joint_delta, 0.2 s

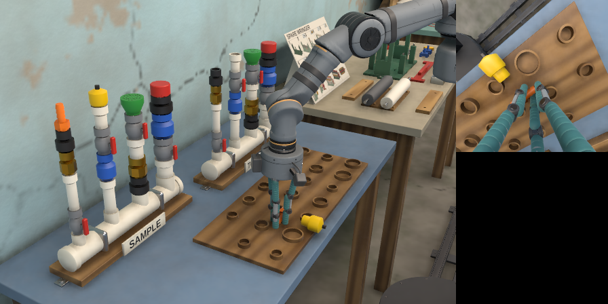R joints -69 17 94 46 -13 47 34, 403 510 788, 0 0 -100, -11 99 0, 20. Torso joints 914. Base. Camera -55 1526 1504, 46 -78 -43, -86 -51 0

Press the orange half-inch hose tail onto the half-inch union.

R499501498503501499500480 B500500500
